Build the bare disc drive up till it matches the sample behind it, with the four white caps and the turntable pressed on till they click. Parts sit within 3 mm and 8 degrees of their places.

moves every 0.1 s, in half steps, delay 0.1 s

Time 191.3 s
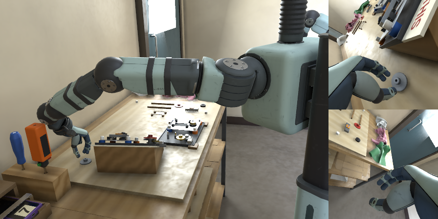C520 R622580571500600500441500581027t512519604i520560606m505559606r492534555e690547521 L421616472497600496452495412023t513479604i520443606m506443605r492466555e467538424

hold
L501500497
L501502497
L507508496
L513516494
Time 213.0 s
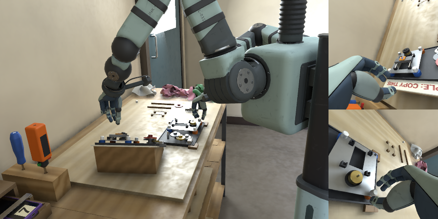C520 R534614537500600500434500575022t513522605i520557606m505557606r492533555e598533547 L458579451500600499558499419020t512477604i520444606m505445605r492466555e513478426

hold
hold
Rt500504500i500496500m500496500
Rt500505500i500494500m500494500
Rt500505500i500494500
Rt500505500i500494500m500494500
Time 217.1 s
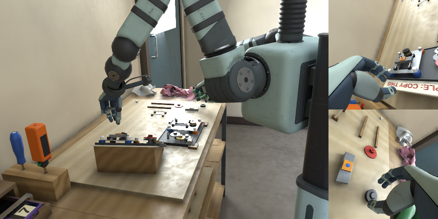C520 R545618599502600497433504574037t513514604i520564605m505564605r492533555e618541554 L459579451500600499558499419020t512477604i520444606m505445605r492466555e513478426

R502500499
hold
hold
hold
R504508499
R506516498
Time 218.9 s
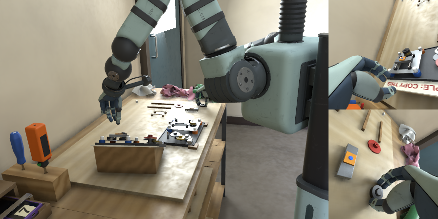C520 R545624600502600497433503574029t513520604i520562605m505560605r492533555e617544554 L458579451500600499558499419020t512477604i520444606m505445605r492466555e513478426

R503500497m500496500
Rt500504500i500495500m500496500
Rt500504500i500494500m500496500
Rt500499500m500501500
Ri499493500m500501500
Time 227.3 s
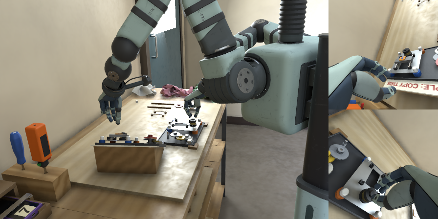C520 R525610528500600500412500547006t513528605i520545605m506549605r492534555e599530547 L458579451500600499558499419020t512477604i520444606m505445605r492466555e513478426

Rt500505500m500495500
Rt500505500i500499500m500495500
R502500499t500505500
R502506499t500504499i499498500m499498499
R502512499t501508497i499496499m499496498r500500498
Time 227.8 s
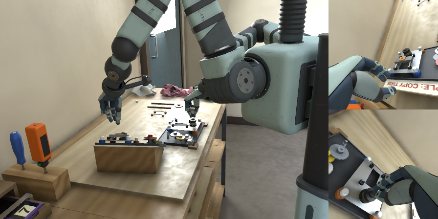C520 R525610528500600500412500547000t513534605i520543605m506542606r492534555e599530547 L458579451500600499558499419020t512477604i520444606m505445605r492466555e513478426

R502514499t500505498i499497499m499497499
R502514499i499496498r500500497
R504516499t501507498i499496499m500497499e497520503
R504522499r500500498
R504528499i499496499r500501498
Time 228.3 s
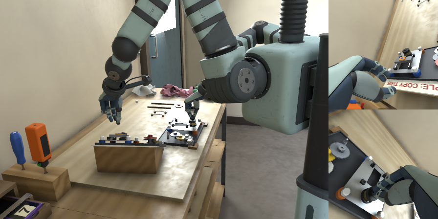C520 R525612528499600500412499547000t513534605i520541605m505540605r492534552e599533548 L459579451500600500558500419020t512477604i520444606m505445605r492466555e513478426

R504530499499500498500t501509497
hold
hold
R504514499
R507498502
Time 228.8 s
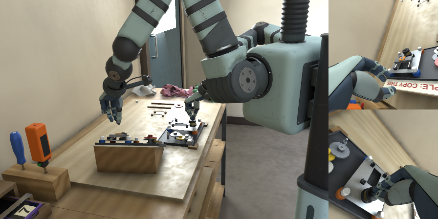C520 R525612528499600500412499547000t513534605i520540605m505540605r492535551e599532548 L459579451500600500558500419020t512477604i520444606m505445605r492466555e512478427

R517482515500504500500
R532472534500508500500
R550480553500510500500i499498499r500500499
R562498569501512502500t501508497i499497499m500497498e574508523
R562506575501514502500t501509497m500496498r500501499e578518521
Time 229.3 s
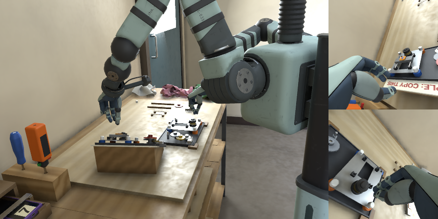C520 R533608537500600500415501552000t513535604i520540605m505541605r492535550e611530551 L458579451500600500558499419020t512477604i520444606m505445605r492466555e513478426

R558510570500512500500t501510497i499497499r500501499e572516515
R547508556502510499500t501510496r500501498e557510509
R537504543502508499500t501509497m499497498e544508505
R527502531500506500500t500503499i500500499m499499499r500500499
R519504521500506500500r500499502
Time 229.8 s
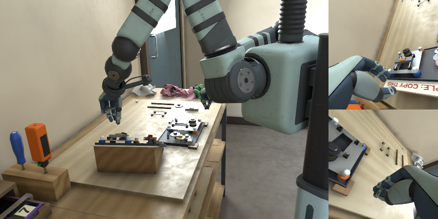C520 R545610553500600500420500560000t513536604i520541605m505541605r492536548e626533554 L459579451500600499558499419020t512477604i520444606m505445605r492466555e513478426

R512502511t500504499r500499503
Ri500499500r500499503
hold
Rr500500501
Rt501504499r500500501
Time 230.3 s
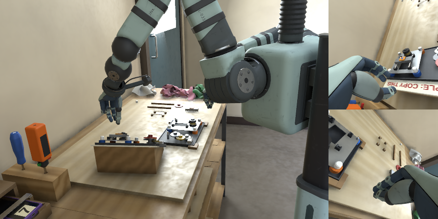C520 R547611555500600500421500562000t512535605i520541605m505541605r492534551e627533554 L459579451500600499558499419020t512477604i520444606m505445605r492466555e513478426

hold
B500499501
Rr500500501 B501496507
B501491516
B502485525
B503480534
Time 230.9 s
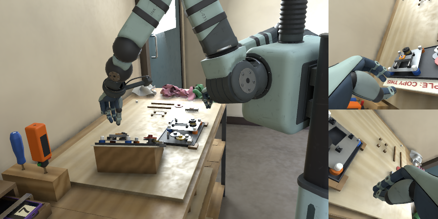C520 R545611555500600500419500559000t513535605i520541605m505541605r492534553e625533558 L460579449501600500561499421020t512477604i520444606m505445605r492466555e516478425

B504475543
B504471550
B505467558
B506463564
B507460569
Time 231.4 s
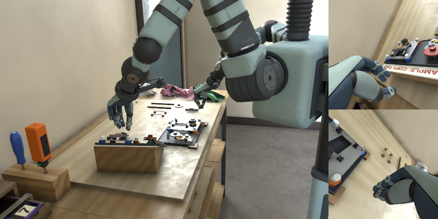C520 R535611555500600500410500543000t513535605i520541605m505541605r492535553e611533573 L470579435501600500574499433020t512477604i520444606m505445605r492466555e531478422

B507458574
B508456578
B509454580
B509453582
B508453582
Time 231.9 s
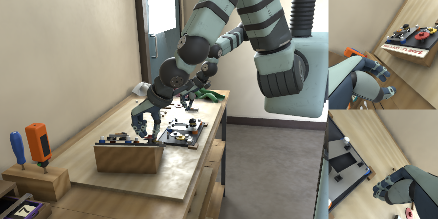C520 R519611552500600500401500516000t513535605i520541605m505541605r492535553e586533591 L491579418501600500590499457020t512477604i520444606m505445605r492466555e553478423

B508454580
B509455580
B508457576
B507458573
B506462567
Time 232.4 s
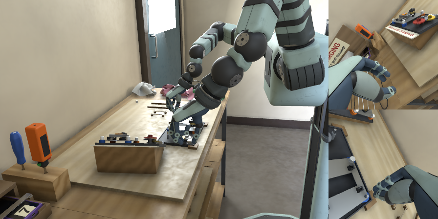C520 R504611544500600500401500486000t513535605i520541605m505541605r492535553e557533601 L516579408501600500599499486020t512477604i520444606m505445605r492466555e574478430

B506465561
B505469554
B504473547
B503478539
B503482530
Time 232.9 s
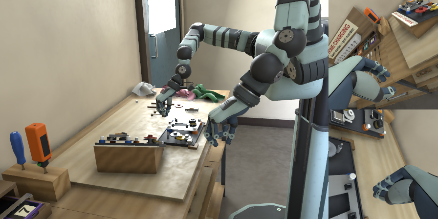C520 R495611535500600500406500466000t513535605i520541605m505541605r492535553e536533602 L536579406501600500600499506020t512477604i520444606m505445605r492466555e586478439

B502488521
B501493512
hold
hold
hold
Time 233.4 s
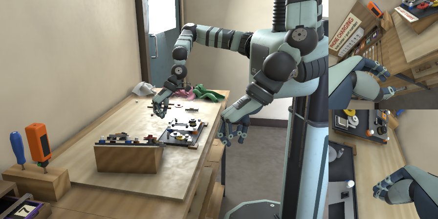C520 R493611533500600500408500461000t513535605i520541605m505541605r492535553e532533602 L541579405501600500599499512020t512477604i520444606m505445605r492466555e589478441

hold
hold
hold
R495496518500502500500t500503499i499499500m500499500
R489494539500506500500t500500499i500503500m500502500r500500501
R481490565500510500500t500493500i501509501m501509501r500499502
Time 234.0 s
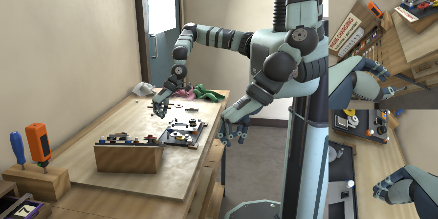C520 R492611535500600500408500462000t513535605i520541605m505542605r492535553e534533605 L540579405501600500599499512020t512477604i520444606m505445605r492466555e589478441

R472490584500514500500t500488500i500514500m500514500r500499503
R468490598500516500500t500488500i501514500m500513500
R467490601500516500500i500510499r500500501e545512557
R467492601500516500500i500506499
R468496603501516502500
